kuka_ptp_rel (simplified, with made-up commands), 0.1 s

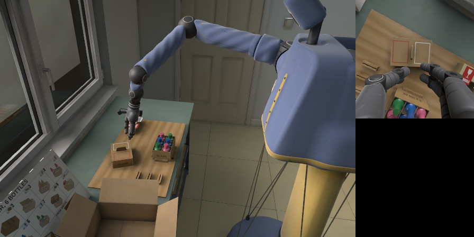R joints 100 21 -117 91 -62 -2 -134, 875 -63 168, 21 1 -98, 39 -92 7, 24, tips 0 -24 177, 15 23 178, -15 23 179. Torso joints 739. Base. Camera 396 1185 1060, 14 -84 -52, -99 -17 1

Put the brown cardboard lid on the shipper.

PTP_REL {A1 -0.93, A2 -1.35, A3 -0.06, A4 -3.08, A5 0.34, A6 1.04, A7 -0.97}
